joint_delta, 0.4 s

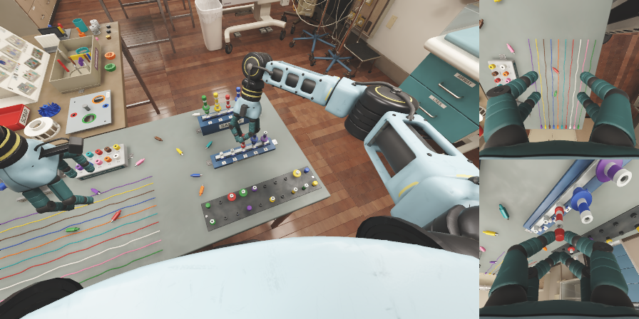R joints 73 26 -81 70 -79 91 -11, 481 -81 121, -35 26 -90, -58 -82 0, 8, tips 19 -11 129, 19 13 130, -19 5 130, -19 -4 130. L joints 81 91 -67 139 -79 99 -121, 314 304 253, 0 -1 -100, -98 -19 0, 61, tips 18 38 131, 19 -39 131, -19 -38 131, -19 38 131. Torso joints 776. Base. Head -10 60. Camera 119 -10 609, 49 -9 -87, -17 -99 0

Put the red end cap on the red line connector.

R491496496492494490492492t500524485i500462473m500464470r500537469 Lt500500500i500500500m500500499r500500500 B500500500
